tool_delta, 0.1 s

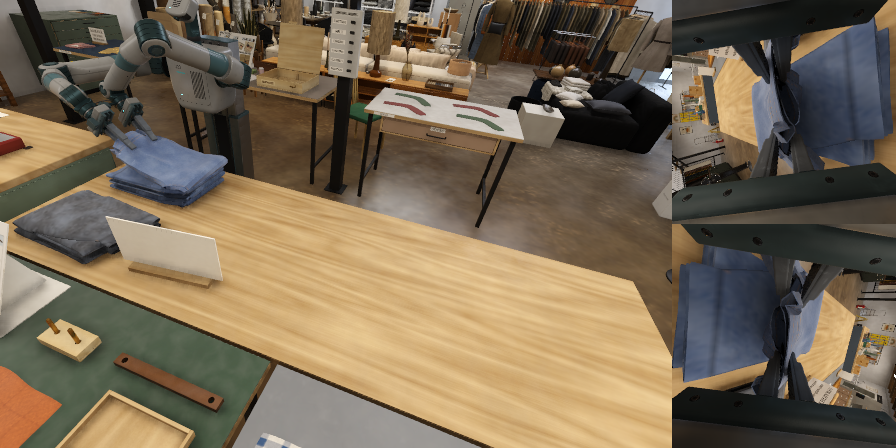R -772 611 1211, 73 65 -22, 61 -76 -21, 12. L -733 615 1307, 65 63 -42, -61 76 21, 18. Base. Camera 1617, 5 61 79, 100 -8 0

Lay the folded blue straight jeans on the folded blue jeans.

R500478503497500500494 L499521502503499502492 B500500500
